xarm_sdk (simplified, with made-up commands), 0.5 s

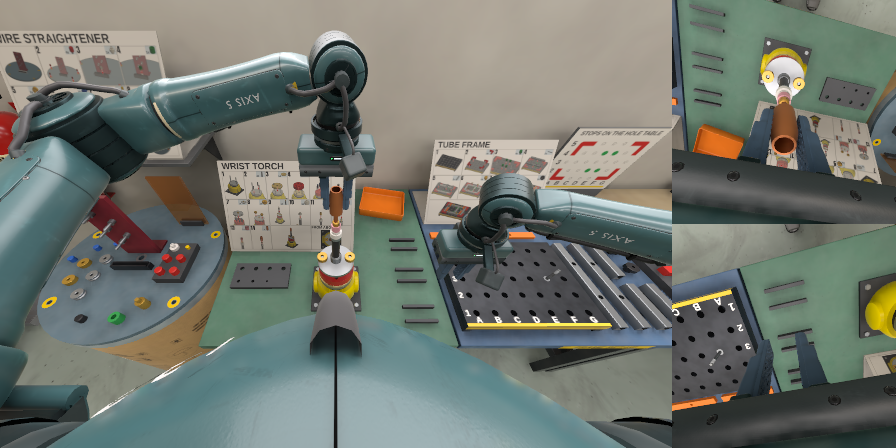R 342 -241 222, 1 -1 -100, 1 100 -1, 26. L 412 -1 362, 0 0 -100, 0 100 0, 25. Base. Head 0 49. Camera 108 0 647, 66 0 -75, 0 -100 0
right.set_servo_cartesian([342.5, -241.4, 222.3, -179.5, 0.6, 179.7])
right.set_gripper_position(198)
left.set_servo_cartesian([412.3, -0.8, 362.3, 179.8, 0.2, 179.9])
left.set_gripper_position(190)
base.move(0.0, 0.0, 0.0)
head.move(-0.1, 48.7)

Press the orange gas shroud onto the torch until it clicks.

right.set_servo_cartesian([342.7, -241.1, 222.6, -179.5, 0.6, 179.7])
left.set_servo_cartesian([412.7, -0.1, 331.1, 179.8, 0.2, 179.9])
left.set_gripper_position(0)
head.move(-0.1, 48.6)
